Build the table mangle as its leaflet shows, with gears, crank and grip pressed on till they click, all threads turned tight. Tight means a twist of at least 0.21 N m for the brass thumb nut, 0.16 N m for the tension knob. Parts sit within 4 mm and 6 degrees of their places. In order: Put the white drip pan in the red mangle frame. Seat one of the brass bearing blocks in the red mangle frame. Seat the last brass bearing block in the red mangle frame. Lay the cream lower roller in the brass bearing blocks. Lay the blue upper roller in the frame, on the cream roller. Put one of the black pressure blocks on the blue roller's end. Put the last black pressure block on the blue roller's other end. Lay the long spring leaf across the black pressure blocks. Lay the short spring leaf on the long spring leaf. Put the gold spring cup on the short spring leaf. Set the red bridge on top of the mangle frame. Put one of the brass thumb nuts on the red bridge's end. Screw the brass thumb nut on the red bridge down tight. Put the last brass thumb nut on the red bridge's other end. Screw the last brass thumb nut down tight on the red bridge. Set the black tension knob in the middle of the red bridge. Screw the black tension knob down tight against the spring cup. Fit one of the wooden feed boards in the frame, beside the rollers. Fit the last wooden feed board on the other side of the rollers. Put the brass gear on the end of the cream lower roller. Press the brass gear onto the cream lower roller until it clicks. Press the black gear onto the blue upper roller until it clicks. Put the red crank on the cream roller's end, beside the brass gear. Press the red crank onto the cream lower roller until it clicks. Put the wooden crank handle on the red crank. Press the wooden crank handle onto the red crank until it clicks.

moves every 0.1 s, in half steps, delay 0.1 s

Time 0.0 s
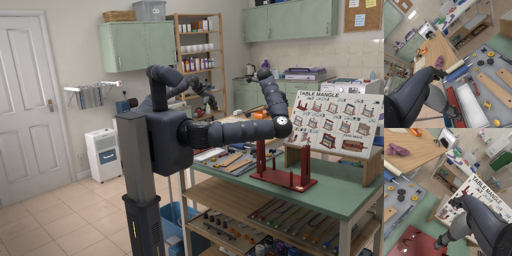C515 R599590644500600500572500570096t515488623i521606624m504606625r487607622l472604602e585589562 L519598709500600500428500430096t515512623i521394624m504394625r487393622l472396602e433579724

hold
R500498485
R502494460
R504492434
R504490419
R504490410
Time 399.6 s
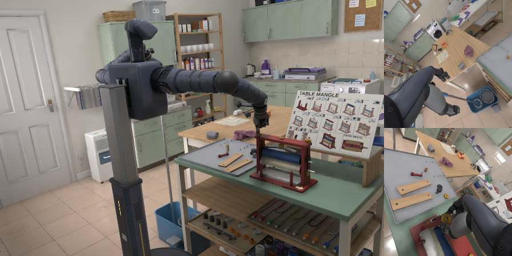C515 R576616635500600499530501595011t516528624i515565625m507544569r490540561l479540555e530537551 L441546774500600500426500433075t515498625i524408625m506408626r490460566l479460559e352537764

R499498497500556500500i503480494m500500497r500501497l500501498
R501500498498558499500
R499500497499564497500m500500497l500501498
R499498497501568498500m500501498r499501499
R501498498501574498500
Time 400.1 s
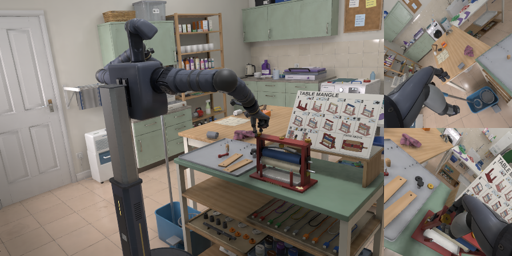C515 R576616635500600499575501566011t516528624i515565626m507544565r491541557l479541552e530536551 L441546774500600500426500433075t515498625i524408625m506408626r490460566l479460559e352537764

R501500498500588500500
R501500498500598500500m500501499r500501499l500501499
R500498500500600500500e546556559
R500498500498600499500t500510498i502488497
R500498500498602499500t500502500i500498500m500499501r500500501l500499501
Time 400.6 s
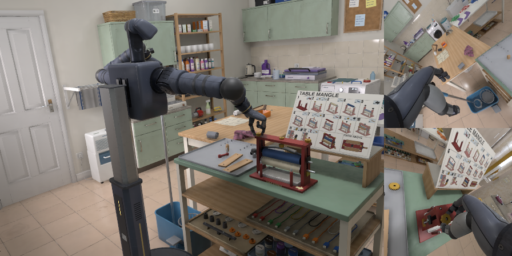C515 R576616635500600501600500490012t516528624i515565626m507545563r490542556l478542551e538547560 L441546774500600500426500433075t515498625i524408625m506408626r490460566l479460559e352537764

R498498499498586499500t500499500i500502500r500499501e536540568
R498500499497550501500t501499500i500503500
R498500499499504502500t501498499i500504499
R498500499499450502500t501496500i500507500m500500502r500500501l501500501
R499500497499414502500t500496500i500505500m500499506r500500503l501498503
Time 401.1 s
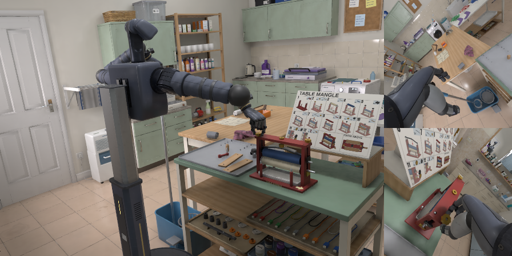C515 R576616635500600500579500439016t516525624i515568626m507544563r490541557l478541552e544555572 L441546774500600500426500433075t515498625i524408625m506408626r490460566l479460559e353538764

R499500497500400500500t499498500i500502500m499499507r500499504l501499505
R499500497502398501500t499500500m499499507
R498500499501398503500m499500505r500499505l500499503
R499500502502402501500m500500502l500499502
R500500500502412501500m500501502r500501503l500500502
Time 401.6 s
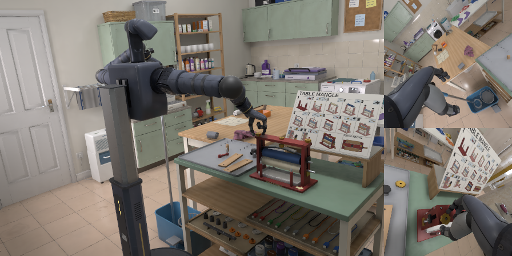C515 R576616635499600499598501521021t515522624i515572626m506543572r490540562l479539557e534542555 L441546774500600500426500433075t515498625i524408625m506408626r490460566l479460559e353538764

R498500499502422501500r500500502
R500500500502430501500l501500501
R501498498503438499500r500500501
R503498499503442499500
R503500499500444500500
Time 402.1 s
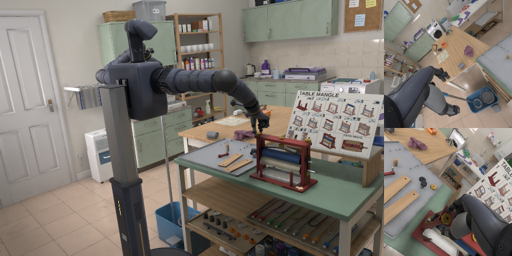C515 R576616635500600499561501579021t515522624i515572626m506544574r490540566l479539559e529536550 L441546774500600500426500433075t515498625i524408625m506408626r490460566l479460559e353538764

R500500500500442500500
R499500502502440501500
R499500502502438501500
R499498502500428500500
R499498502500412500500
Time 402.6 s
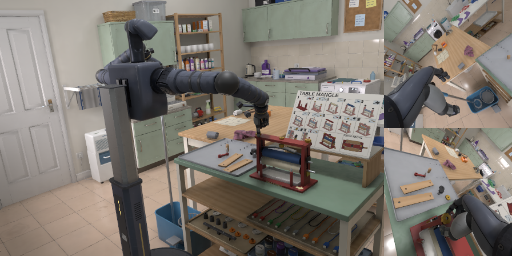C515 R576616635500600499512501599021t515522624i515572626m506544574r490540566l479539559e531539552 L441546774500600500426500433075t515498625i524408625m506408626r490460566l479460559e353538764

R501500503499402502500
R502502501499398502500e547544564
R500500500499398502500
R500498500500400500500
R498500499498426499500
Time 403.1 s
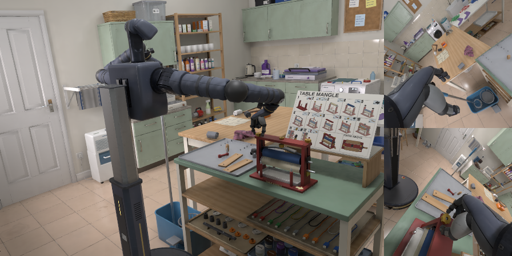C515 R576616635500600500431500572021t515522624i515572626m506544574r490540566l479539559e542550567 L441546774500600500426500433075t515498625i524408625m506408626r490460566l479460559e353538764

R500500500498464499500
hold
hold
hold
hold
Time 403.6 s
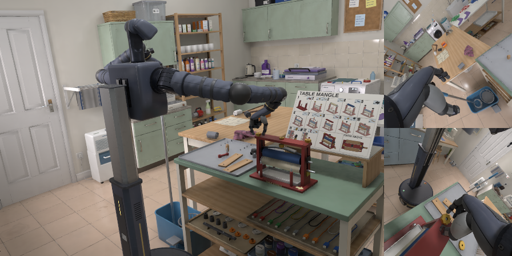C515 R576616635500600500410500544021t515522624i515572626m506544574r490540566l479539559e546553574 L441546774500600500426500433075t515498625i524408625m506408626r490460566l479460559e353538764

R500500500498488499500t500504500i500494500
R499500502500478500500
R499500502t500504500i500494500
R500500500500508500500t500503500i500494500
R499500497498546499500t499503500i500494500
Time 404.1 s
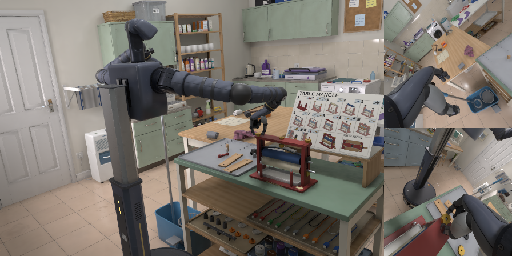C515 R576616635500600500407500536015t515526624i515567626m506544574r490540566l479539559e547554576 L441546774500600500426500433075t515498625i524408625m506408626r490460566l479460559e353538764

R499500497498582499500t500504500i500499499
R500500496500600500500t501505499i501492498m500500499r500500499
R502500496503604499500t502512497i502485495m500500497r500500497l500500498
R501500498503604499500t503517495i503479493
R501500498501602498500m500500497r500500497l501500497
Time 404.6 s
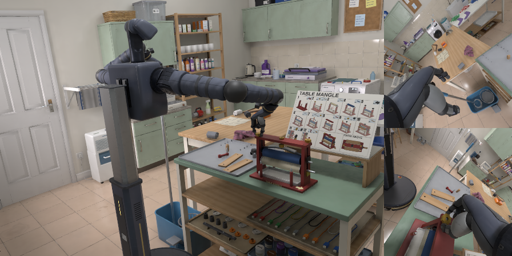C515 R576616635500600499451501587012t514528624i515566626m506544573r490540565l479539559e539547561 L441546774500600500426500433075t515498625i524408625m506408626r490460566l479460559e353538764

R501498498501588498500m500500497r500500497
R501500498503574499500m500500497r500500497l501501497
R502500496502566501500m500500497r500500497
R499500497500562500500m500500497r500500497l500500498
R499500497499558497500m500500497l500500498
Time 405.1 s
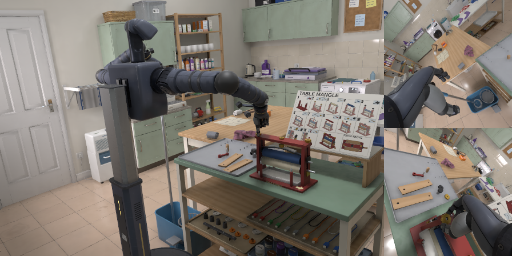C515 R576616635500600499526501596011t515528624i515565625m506544568r491540560l479540554e531537552 L441546774500600500426500433075t515498625i524408625m506408626r490460566l479460559e353538764

R499500497501556498500m500500497r500501497
R499500497500558500500
R499500497500562500500m500500497l500501499
R499500497500564500500
R501498498501568498500m500501498r499501499l500501499
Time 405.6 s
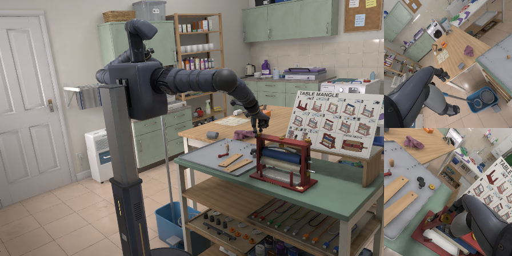C515 R576616635500600500572501569011t515528624i515565625m506544564r491541557l479540552e529536550 L441546774500600500426500433075t515498625i524408625m506408626r490460566l479460559e353538764

R500500500499582497500
R500498500498596499500
R500498500500602500500r500502499l500501499e546554555
R500500500500602500500t500512497i502485496r500501500l500501500
R500498500498602499500t500504499i501495499
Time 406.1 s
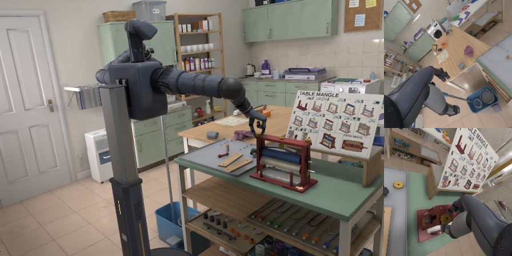C515 R576616635500600501600500497012t516528624i515564625m506545562r490542556l478541551e537546558 L441546774500600500426500433075t515498625i524408625m506408626r490460566l479460559e353538764

R498498499498598499500t501500500i500502500r500499500l500499501
R497498501497564501500t501499500i500503500r500499500
R499500502497520501500t501498500i500504500
R500500500499466502500t501497500i500504500
R499500497499422502500t500495500i500505500m500499505r500499504l500500502
